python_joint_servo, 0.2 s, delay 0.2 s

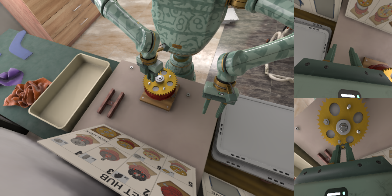R joints 111 11 -109 86 -99 89 -120, 473 -17 194, 0 0 -100, 27 96 0, 16. L joints 105 55 -106 109 -134 81 42, 535 278 185, 43 4 -90, 9 -100 0, 40. Torso joints 386. Base. Camera 842 193 755, -41 -28 -87, -43 90 -9
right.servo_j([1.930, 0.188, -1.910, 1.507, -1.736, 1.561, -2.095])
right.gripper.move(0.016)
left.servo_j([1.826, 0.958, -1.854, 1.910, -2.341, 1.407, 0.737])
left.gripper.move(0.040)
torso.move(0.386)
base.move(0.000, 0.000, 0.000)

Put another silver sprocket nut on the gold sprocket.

right.servo_j([1.878, -0.032, -1.917, 1.260, -1.701, 1.552, -2.624])
right.gripper.move(0.000)
left.servo_j([1.826, 0.957, -1.853, 1.909, -2.341, 1.407, 0.738])
